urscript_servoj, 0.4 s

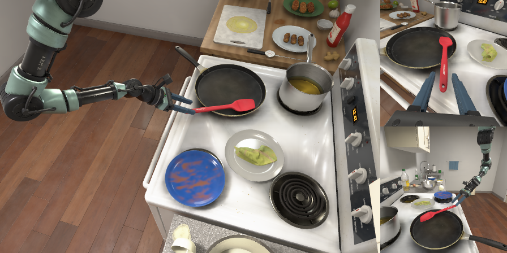R joints -52 -52 1 123 -43 -27 -126, 274 135 72, 71 38 -59, 47 -88 0, 40. Torso joints 841. Camera 435 -445 804, -15 55 -82, 96 27 0
servoj([-0.9050, -0.8999, 0.0205, 2.1497, -0.7490, -0.4682, -2.1907])
rq_move(127)
set_torso([0.841])

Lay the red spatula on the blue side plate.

servoj([-0.9373, -0.8005, 0.0619, 2.0443, -0.7181, -0.4599, -2.1939])
